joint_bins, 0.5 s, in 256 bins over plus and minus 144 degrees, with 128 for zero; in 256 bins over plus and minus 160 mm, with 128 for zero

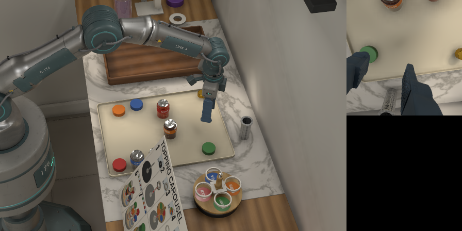R joints -26 54 66 -1 61 26, 662 301 120, 0 -1 -100, 0 100 -1, 56. Torso joints 246. Base. Camera 806 -996 1589, -13 63 -76, 97 23 3

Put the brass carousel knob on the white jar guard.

120 135 117 128 133 177 121 128 128 128 128
